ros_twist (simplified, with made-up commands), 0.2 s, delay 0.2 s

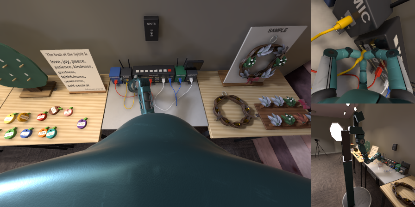R 589 152 52, 74 4 -67, 38 -85 37, 11, tips 0 -15 137, 9 5 135, -14 8 137. Base. Head 1 64. Camera 91 2 717, 44 1 -90, 2 -100 0

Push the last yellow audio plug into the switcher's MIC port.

twist: {linear: {x: -0.048, y: -0.001, z: -0.013}, angular: {x: 0.01, y: -0.43, z: 0.04}}
gripper: {position: 0.018}
thumb: {thumb_x: 0.000, thumb_y: -0.011, thumb_z: -0.003}
index: {index_x: 0.000, index_y: 0.000, index_z: 0.000}
middle: {middle_x: -0.005, middle_y: 0.003, middle_z: -0.004}
cmd_vel: {linear: {x: 0.000, y: 0.000}, angular: {z: 0.00}}
head: {pan: 0.00, tilt: 0.00}
